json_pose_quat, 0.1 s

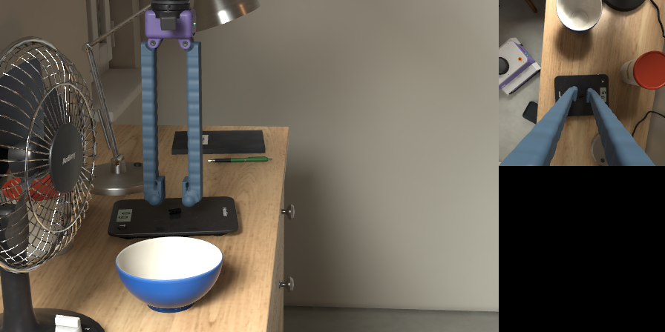R 592 -710 67, 3 1 -100, 70 -71 1, 32. Camera 1371 399 539, -62 -72 -30, -76 65 -1
{"arm": {"position": [0.592, -0.710, 0.067], "rotation": [0.000, 0.925, 0.380, 0.018], "gripper": 0.032}}

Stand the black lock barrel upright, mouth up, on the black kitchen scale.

{"arm": {"position": [0.595, -0.714, 0.068], "rotation": [0.005, 0.977, 0.213, 0.022]}}
